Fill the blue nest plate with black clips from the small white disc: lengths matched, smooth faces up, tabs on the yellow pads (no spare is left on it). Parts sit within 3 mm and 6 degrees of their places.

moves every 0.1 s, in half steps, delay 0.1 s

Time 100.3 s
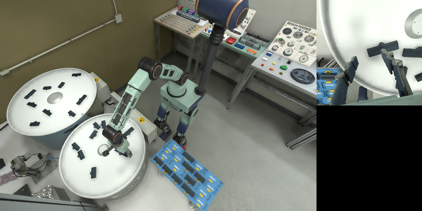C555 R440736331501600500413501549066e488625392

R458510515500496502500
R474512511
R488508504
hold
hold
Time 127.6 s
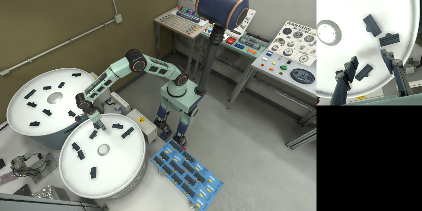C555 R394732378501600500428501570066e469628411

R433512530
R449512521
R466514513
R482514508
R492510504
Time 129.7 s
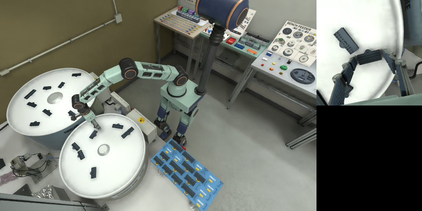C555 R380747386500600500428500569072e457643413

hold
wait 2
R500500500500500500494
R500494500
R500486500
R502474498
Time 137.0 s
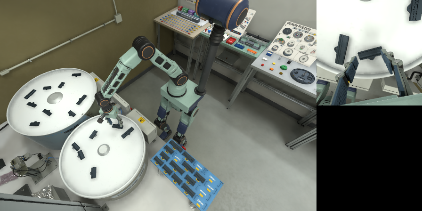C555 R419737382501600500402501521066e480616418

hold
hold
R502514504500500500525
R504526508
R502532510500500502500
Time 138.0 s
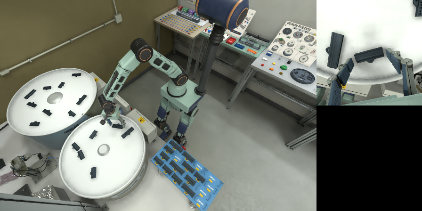C555 R420746384499600500402499521091e477618417

hold
hold
hold
R500500500500500500484
R500500500
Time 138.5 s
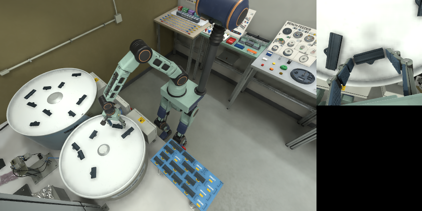C555 R420747384499600500402499521091e477619417

hold
hold
R500498500
R500490500500500500494
R502480498
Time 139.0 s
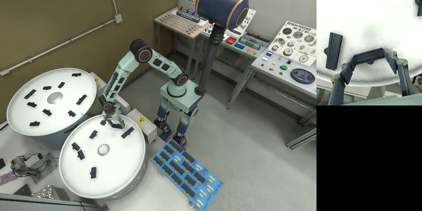C555 R420747384499600500402499521079e477619417

R506470496500496500500
R512464490500492500500
R533468473500482500500
R559476457502470498500
R579482440502458500500
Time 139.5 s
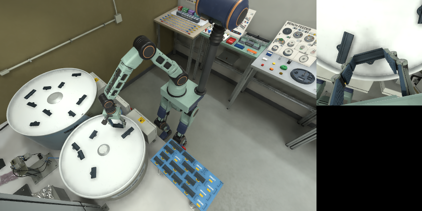C555 R427738379499600500400499507078e484614418

R590486428500452500500
R596490426500450498500
R598494424500448498500
R596498424500448498500
R598498424500448498500
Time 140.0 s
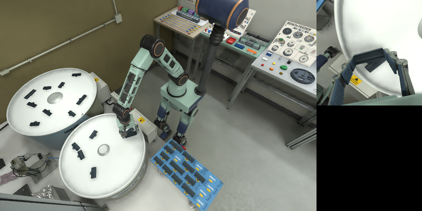C555 R450736360499600500406499465078e491610414

R596498426500448498500
R596500426500448498500
R596502424498450500500
R596504424498450500500
R596504424500448498500
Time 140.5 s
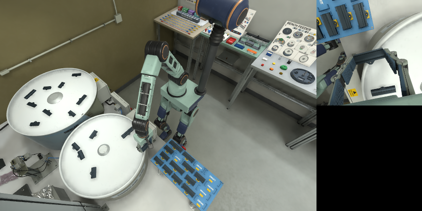C555 R476736339499600500434500425078e497611406

R598504424500448498500
R598506424498448500500
R598506424498448500500
R596506424500448500500
R594508426500450498500
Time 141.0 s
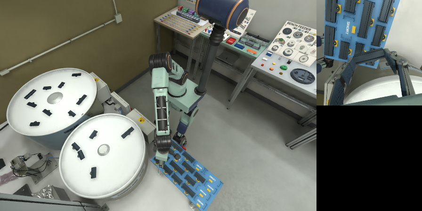C555 R503737318499600501478501402078e501618392

R598510424498448498500
R596510424498448500500
R598510424498448500500
R598512424498448500500
R598514424498448500500
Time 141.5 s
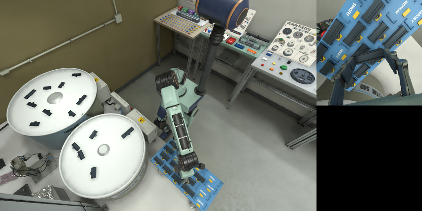C555 R529740298499600501527501404078e508631375

R594516426498450500500
R584518432498456498500
R571518442498462498500
R555518455496470500500
R543518467496478500500
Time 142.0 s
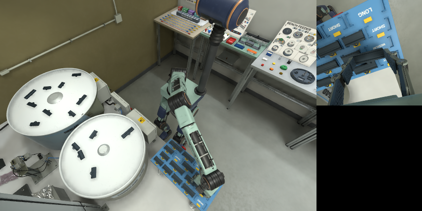C555 R551744280500600501564501423078e522651360

R527516477498486500500
R514512488500492500500
R506508494
hold
R500500500
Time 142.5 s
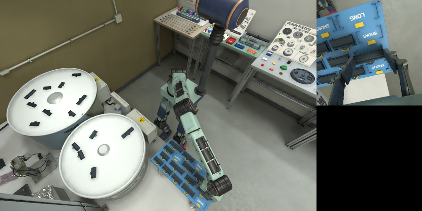C555 R557748276499600500571501429078e529659356

hold
R500502500
R500508500500500498500
R500514502502500494500
R500516502
R500516500
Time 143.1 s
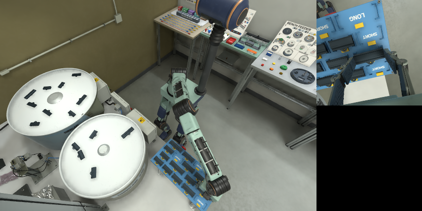C555 R557750276502600501571500429078e528660356

R502512500
R502508500
hold
hold
hold
R500500500500500498514
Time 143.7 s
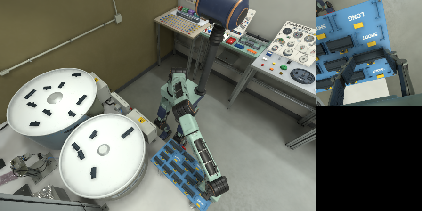C555 R557752276502600501571499429078e528662356

R500500500500500498503
R500496500500500500500
R500486500
R496476502
R488468504
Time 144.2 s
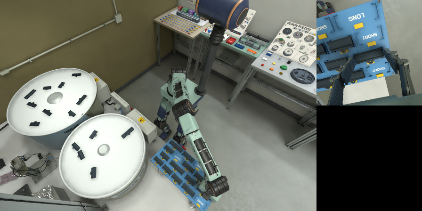C555 R557750276502600501571499429082e528661356

R466468511498500502500
R436474520496502504500
R409478526494502506500
R391482533494504506500
R381484537494504506500
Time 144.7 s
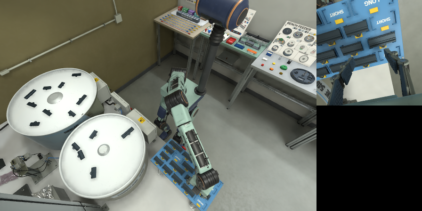C555 R541743281499600497570499429082e518649361

R377484539494504506500e429450548
R377486537494502508500
R379488537494502508500
R377490537496504508500
R375490539496504508500
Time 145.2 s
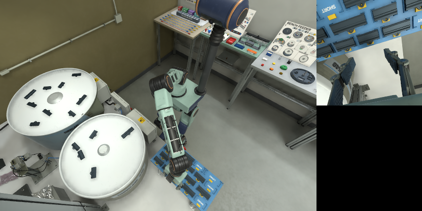C555 R505739292491599490567499426082e498633377

R375490537494504508500
R377490537494504508500
R379492537494502508500
R377494537494502508500
R377492537494504508500
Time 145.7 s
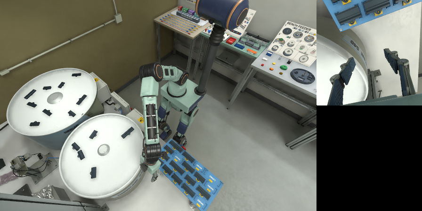C555 R471737302483597485566499425082e487627390

R379492537494504508500
R379492537492504508500
R379494537492504508500
R377494537494504508500
R375494537494504510500
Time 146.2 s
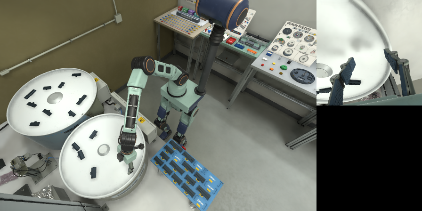C555 R441735312477595480563499422082e480626399

R375496537494504510500
R379496537494502508500
R379498537494502508500
R377498537492504510500
R377498537492504510500
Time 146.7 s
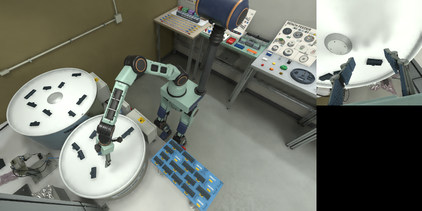C555 R407734322469592476561500421082e469631407

R377498537494504510500
R385500535494504508500
R401504530494502508500
R419504524494502508500
R432506520496502506500
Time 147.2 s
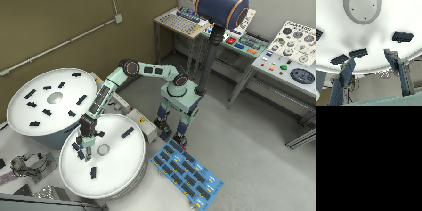C555 R377734332462588472559500419082e458641413

R454508513498502504500
R470510509498502504500
R484506504
R494504502
hold
